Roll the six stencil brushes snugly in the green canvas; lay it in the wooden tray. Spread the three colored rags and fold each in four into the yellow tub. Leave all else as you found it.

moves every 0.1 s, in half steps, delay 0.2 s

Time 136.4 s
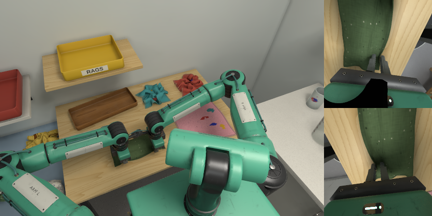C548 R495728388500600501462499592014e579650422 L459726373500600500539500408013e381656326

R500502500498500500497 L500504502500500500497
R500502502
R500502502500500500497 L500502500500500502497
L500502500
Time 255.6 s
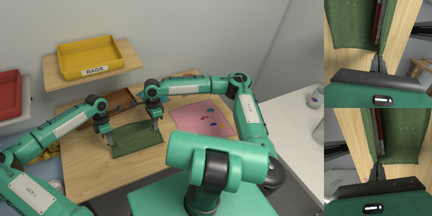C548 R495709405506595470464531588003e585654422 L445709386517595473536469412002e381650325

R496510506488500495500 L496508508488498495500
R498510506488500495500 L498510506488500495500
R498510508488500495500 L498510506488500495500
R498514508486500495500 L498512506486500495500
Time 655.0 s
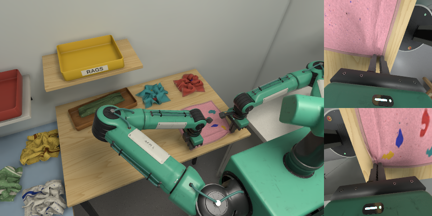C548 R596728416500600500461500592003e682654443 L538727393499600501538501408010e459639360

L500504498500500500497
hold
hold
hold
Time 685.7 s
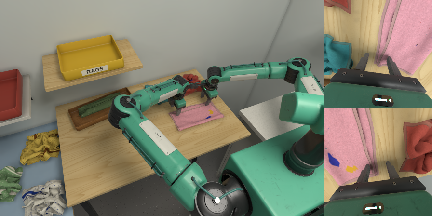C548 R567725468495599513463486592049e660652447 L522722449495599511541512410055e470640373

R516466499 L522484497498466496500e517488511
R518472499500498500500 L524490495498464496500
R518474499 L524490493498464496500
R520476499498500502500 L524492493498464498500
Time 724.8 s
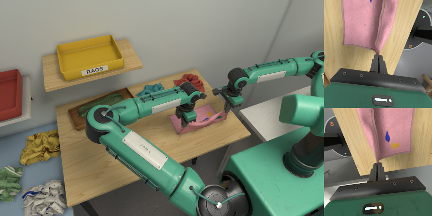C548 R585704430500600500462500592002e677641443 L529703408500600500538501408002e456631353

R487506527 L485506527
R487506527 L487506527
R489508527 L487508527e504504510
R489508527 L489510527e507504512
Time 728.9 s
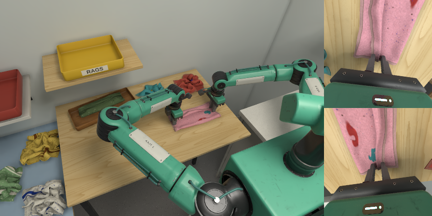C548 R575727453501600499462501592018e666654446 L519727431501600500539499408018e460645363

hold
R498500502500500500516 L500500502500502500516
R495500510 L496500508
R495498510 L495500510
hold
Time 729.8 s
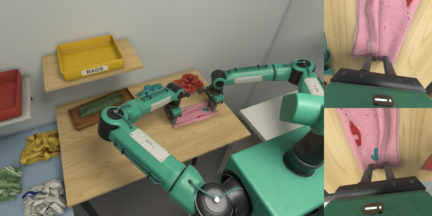C548 R574727456501600499462501592034e665654447 L518727433501600500538499408034e461645364

hold
R500494500 L502494500
R500488500502500502500 L500488500
R500484500 L500486500502500502500
R500484498 L500484498
R500484498 L502484498
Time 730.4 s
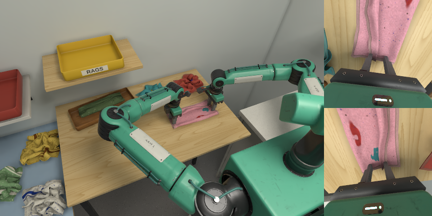C548 R574726456500600500462500592034e665654447 L518726434501600500538499408034e461645364

R500486500 L500486500
R500492500 L500490500
hold
hold
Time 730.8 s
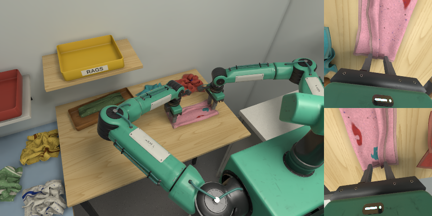C548 R574723456500600500462500592034e666652446 L518723434500600500538500408034e461644364

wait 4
R502500498
hold
hold
hold
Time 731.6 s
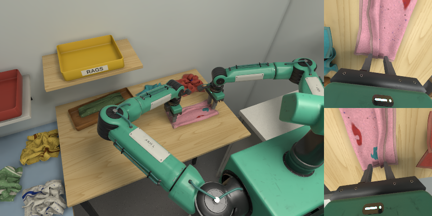C548 R574723456500600500462500592034e666652446 L518722434500600500538500408034e461643364

R504496490504498502492 L505498490504500502492
R507494482508498504500 L509496482508500504500
R509494478510500504500 L509496478510498505500
R507498478510500504492 L507500478510498505492
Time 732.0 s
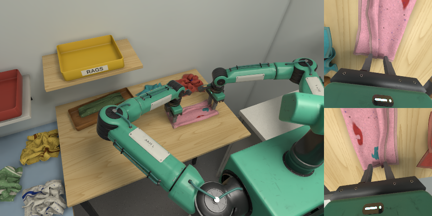C548 R574723455499600502461498592026e666652446 L518722433499600502538502408026e460643363

R505510486 L505512484506500504500
R504520494502500502494 L504522492502500500494e502506504
R502522496 L502520498
R500514498 L500512498500500500500
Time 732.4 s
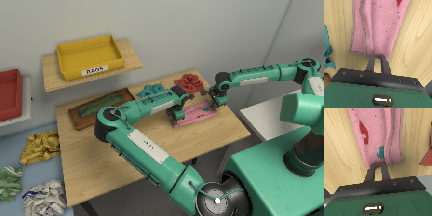C548 R576724452497600508461492592012e669652446 L519724429496600508539509408012e459642361

R500504498
hold
hold
hold
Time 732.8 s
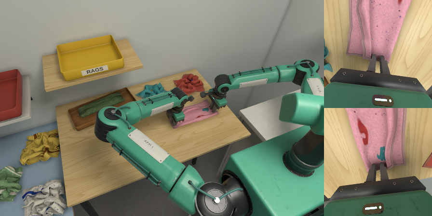C548 R576727452497600508461492592012e669654446 L519727429496600508539509408012e459643362

L500500500
hold
R500500498 L502500498
hold
hold
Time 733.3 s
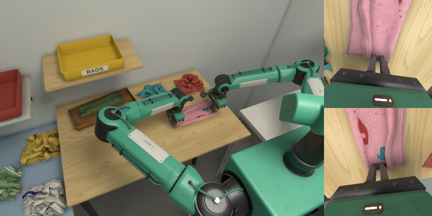C548 R576727452497600508461492592012e669654446 L519727429496600508539509408012e459643362

hold
R500500500500500500528 L500500502500500500528
R498500504 L496500506
R496500508 L496500508
R496502510 L494502508
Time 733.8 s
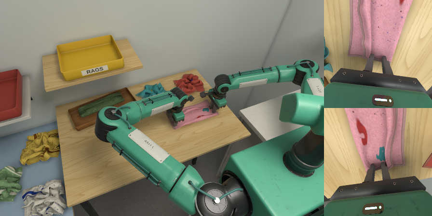C548 R576727452497600508461492592030e669654446 L519727430496600508539509408034e459643362

R496500510500500500497 L494502508
hold
hold
hold
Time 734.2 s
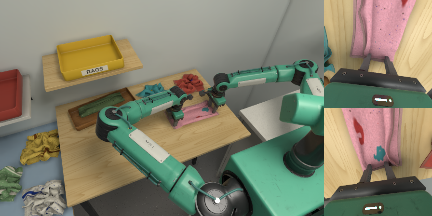C548 R575727454497600507461492592038e668654446 L519726432496600508539509408040e460644362

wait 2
R500500502500500500530 L498500502502500500528
R498500506 L496500506
R496502508 L494500508
R496502510 L496502508
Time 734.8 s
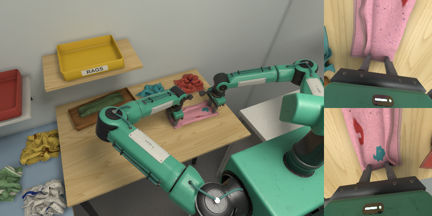C548 R575727454497600507461492592051e668654446 L518726432497600508539509408041e460644362

R496500510 L496502508500500502497
hold
hold
hold
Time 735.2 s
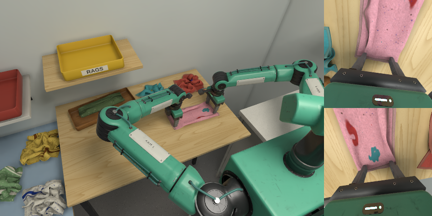C548 R574727456497600507461493592068e667655446 L518726434496600508539509408066e460644363

hold
hold
R500488498 L500488498502500500503
R500474498502502500500 L500474498
R502458496498502498500 L502458496498502498500
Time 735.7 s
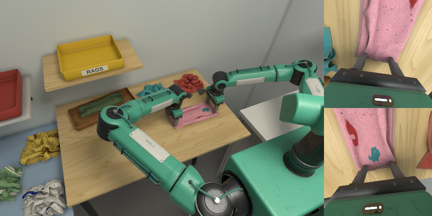C548 R574727457497600507461493592068e667655446 L518726434496600508539509408065e460644363

R504446494494500498500 L504448494494502496500
R508446492494500498500 L506448492494500496500
R510452492494500496500 L506452492494500498500e506478502
R510464492 L506462492494500498500e506480502
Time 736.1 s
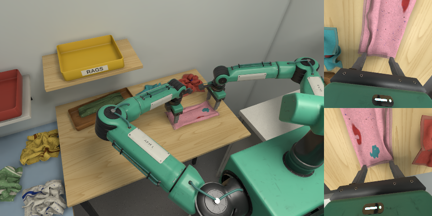C548 R574718456498600504462495592067e667651446 L518717434498600506538506408068e460641362

R506474494496500498500 L506474494
R504486496 L502486496
hold
hold
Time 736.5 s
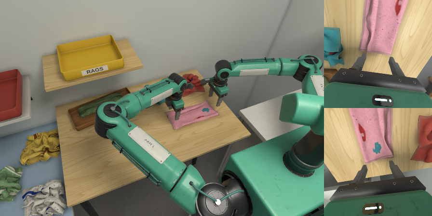C548 R576711455500600501462499592067e668648446 L519710432499600502538503408068e460637361

hold
R504496500 L506496500500492500492
R508494502 L510494502498482500500
R514492501e510490498 L512492503498472500500
R516492503e510492498 L516490505500464500495
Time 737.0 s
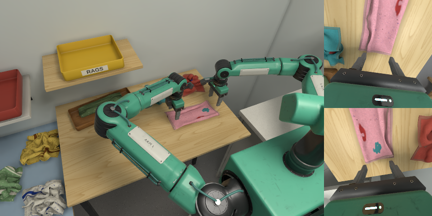C548 R576711455500600501462499592067e669648446 L519710432499600502540502408068e460637361

R516492503 L518490505500462498500
R516492503 L518492507500462498500
R516490503 L518494507500464500500
R516490503 L520494507500464500500e519492519
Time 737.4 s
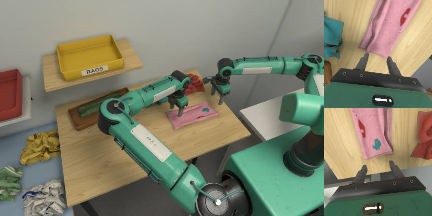C548 R579709456500600501462499592067e671646445 L522708434499600501561501421055e463635364

R516490503 L520496507500462500500e521488519
R516490503 L518496509500462500500
R516492503 L520498509500462498500
R514492505 L520498507500464498500
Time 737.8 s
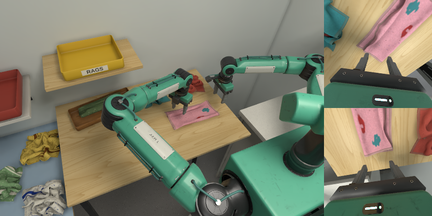C548 R582708457500600501462499592067e675646444 L526707436499600501581501441055e466633367

R514492505 L522498507498464500500
R516490503 L522498509500462500500
R518492503 L527500511500462500500e523498521
R516492503 L529504513500462500500e527496523
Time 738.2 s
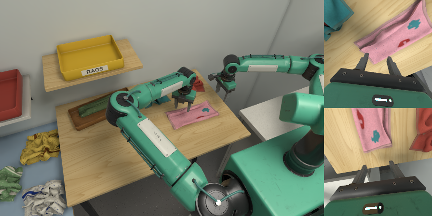C548 R586706459500600501462499592067e678645444 L531707438500600500594500466055e470633370

R516492503 L531506514500462500500e529498525
R514492503 L533510514500464500500e529504525
R514490503 L531512512500464500500e529506525
R514490503 L527516511500464500500e527506523
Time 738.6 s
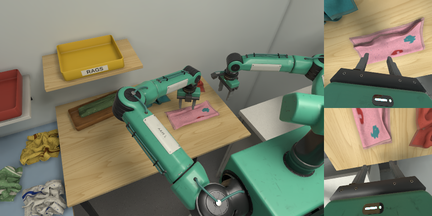C548 R589705460500600501462499592067e681645443 L537708441500600499600500494055e475632375

R516490505 L522518509502462500500
R516492505 L516524505502464500500
R514492503 L508534502500474500500
R510492502 L502544498500486500500
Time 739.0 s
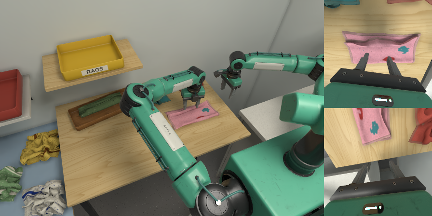C548 R593703461500600501462499592067e684645442 L543712444500600499598500522055e481632379

R508494502 L500548498
R506494500 L500542498
L500524496
hold
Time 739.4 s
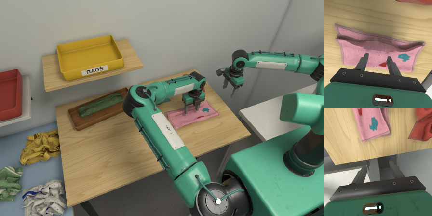C548 R595702462500600501462499592067e686644441 L544721445500600499594500535055e482637382

R500498498
L498498498
L498498498500498500500
hold
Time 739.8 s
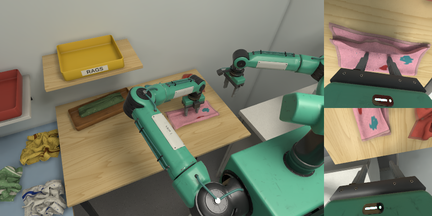C548 R596702463500600501462499592067e687644441 L545725445500600500594500535055e482639382

L500498498
R498498496
hold
R498498498
hold
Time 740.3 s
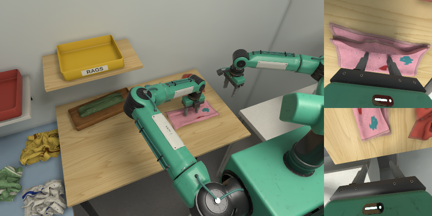C548 R596702463500600501462499592067e687644441 L544725445500600499593500535055e482639382

hold
L498502496e502502502
L498506496e502502502
L500508496502502500500e502504502
L500508496
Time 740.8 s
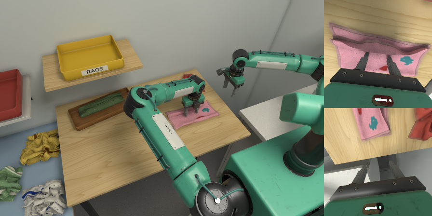C548 R596702463500600501462499592067e686644441 L544725445500600499593500535055e482639382

hold
L498500498
hold
hold
hold
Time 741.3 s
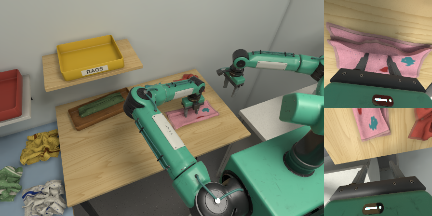C548 R596702463500600501462499592067e686645441 L544727445500600500594500535055e482639382

L500500498
L500502498
L500504496
L498504496
L498506498
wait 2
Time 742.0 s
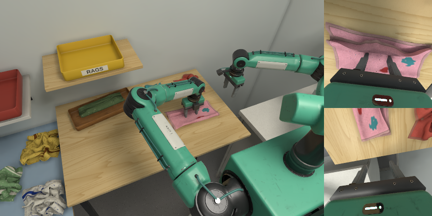C548 R596702463500600501462499592067e686645441 L544727445500600500594500535055e482639382

R498498498
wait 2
L500504496500500500497
hold
L498504498500500500497
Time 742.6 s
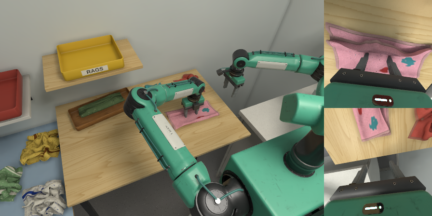C548 R596702463500600501462499592067e686645441 L544727445500600500594500535055e483640382

hold
L498504496500500500497
hold
L500504496500500500497
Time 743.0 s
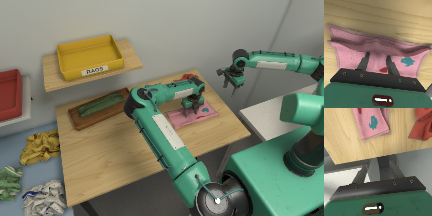C548 R596702463500600501462499592067e686645441 L544727445500600500594500535050e483640382

hold
L500504496500500500497
hold
L498504496500500500497
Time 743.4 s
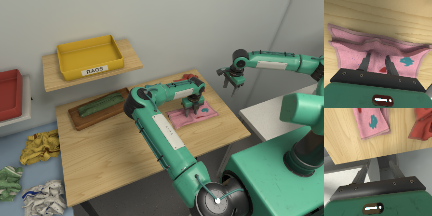C548 R596702463500600501462499592067e686645441 L544727445500600500594500535045e482640382

hold
L500504498500500500497
hold
L498504496500500500497
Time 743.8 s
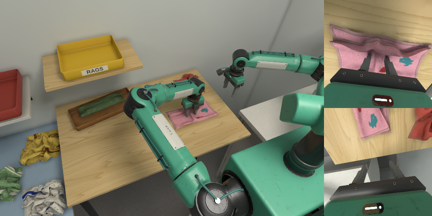C548 R596702463500600501462499592067e686645441 L544727445500600500594500535039e482640382

hold
L498504498500500500497
hold
L500504496500500500497
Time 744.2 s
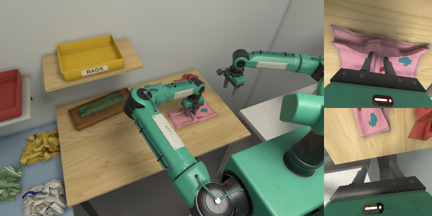C548 R596702463500600501462499592067e686645441 L544727445500600500594500535034e482640382

hold
L500504496500500500497
hold
L500504496500500500497
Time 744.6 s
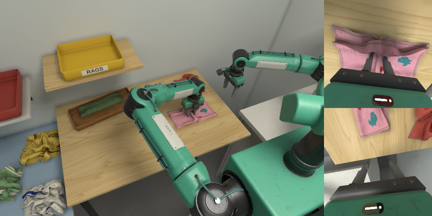C548 R596702463500600501462499592067e686645441 L544727445500600500594500535029e482640382

hold
L498504498500500500497
hold
L500504496500500500497
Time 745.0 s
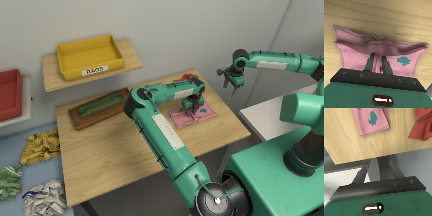C548 R596702463500600501462499592067e686645441 L544727445500600501594500535024e482640382

hold
L498504498500500500497
hold
L498504496500500500497
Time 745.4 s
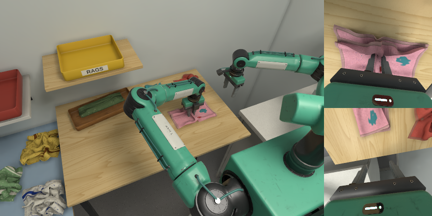C548 R596702463500600501462499592067e686645441 L544727445500600501594500535019e482640382

hold
L498506496500500500497
hold
L498504496500500500497
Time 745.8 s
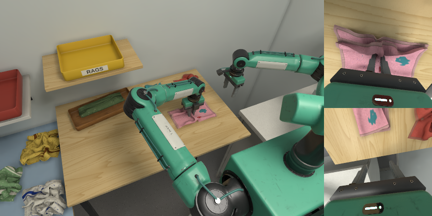C548 R596702463500600501462499592067e686645441 L544727445500600501594500535015e482640382

hold
L498504496498500500497
hold
L498506496500500500500
hold
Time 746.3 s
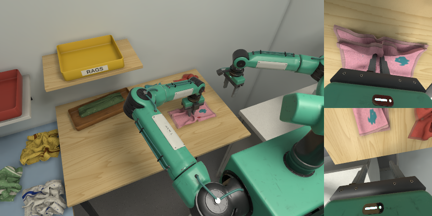C548 R596702463500600501462499592067e686645441 L544727445500600500594500535011e482640382

L498504496
hold
hold
hold
hold
hold
hold
L498506496
hold
L498504496
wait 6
L498506496
hold
L498504496
hold
hold
hold
hold
hold
L498506496
hold
L498504496
hold
hold
hold
hold
hold
L498506496
hold
L498504496
hold
hold
hold
hold
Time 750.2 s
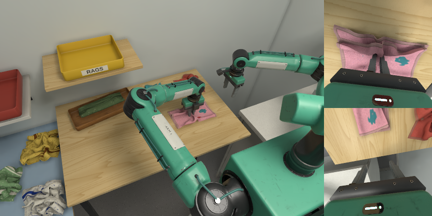C548 R596702463500600501462499592067e686645441 L544727445500600500594500535011e482640382

hold
L498506496
hold
hold
L498504496500500500540
L498504496500500500540
L498504498500500500533
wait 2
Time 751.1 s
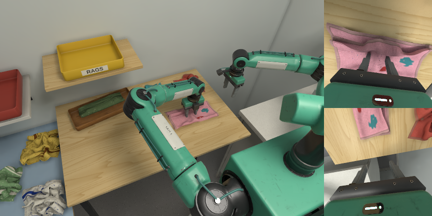C548 R596702463500600501462499592067e686645441 L544727445500600501594499535054e482640382

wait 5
L500502496
hold
hold
hold
L498496498
hold
L498494496
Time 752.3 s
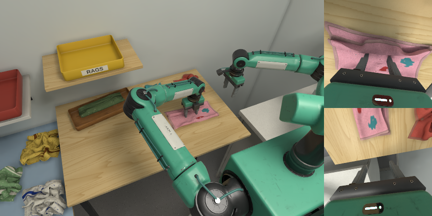C548 R596702463500600501462499592067e686645441 L544727445500600500594500535055e482640382

L498492496
L500492496
hold
L500498498
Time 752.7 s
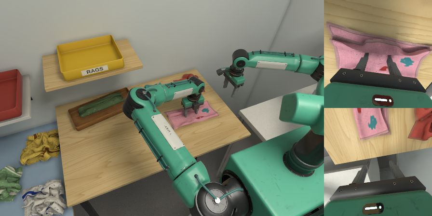C548 R596702463500600501462499592067e686645441 L544726445500600500594500535055e482640382

hold
L498498498498500500488
hold
L500500496500500502500
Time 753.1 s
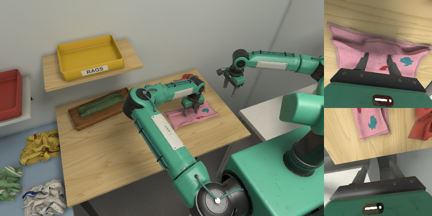C548 R596702463500600501462499592067e686645441 L544726445500600500594500535055e482639382

hold
hold
hold
hold
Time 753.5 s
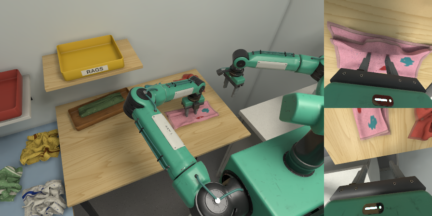C548 R596702463500600501462499592067e686645441 L544726444499600500594501535043e482639382

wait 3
L498502496
L498504496500500498500
hold
L500500498
hold
hold
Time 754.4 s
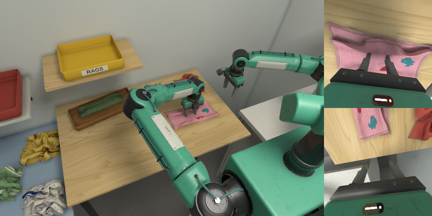C548 R596702463500600501462499592067e686645441 L544727444500600500594500535043e482640382

hold
L500502498
L500504498
L500504496
L498506496
hold
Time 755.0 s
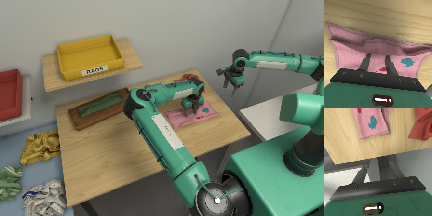C548 R596702463500600501462499592067e686645441 L544727444500600500594500535043e482640382

L500504496
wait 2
L500504496500500500497
hold
L498504496500500500497
L498504498500500500497
